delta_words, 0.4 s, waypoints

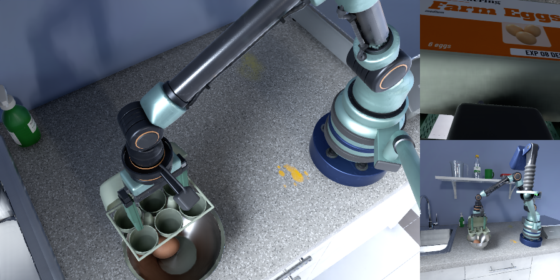R -86 650 309, 1 100 0, 79 -1 61, 80. Camera 786, 0 82 57, 100 0 0

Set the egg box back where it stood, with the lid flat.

R down 5 close 4
